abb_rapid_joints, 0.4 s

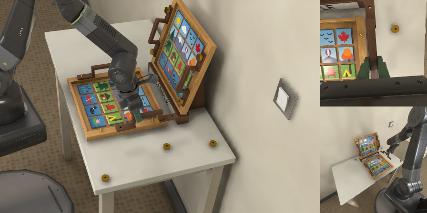R joints 34 33 99 11 35 -32, 432 -295 926, 26 -4 -96, -17 -98 0, 17. Torso joints 455. Base. Camera -175 -1270 2019, 43 60 -67, 85 -52 8
MoveAbsJ [33.6,32.6,98.8,11.1,34.8,-32.0], vmax, fine, tool0;
g_MoveTo 17.1;
Set_torso [455.0];
Set_base [0.0,0.0,0.0];

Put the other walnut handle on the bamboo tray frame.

MoveAbsJ [31.3,27.1,110.1,10.6,28.8,-28.1], vmax, fine, tool0;
g_MoveTo 9.0;
Set_base [0.0,-0.1,0.0];
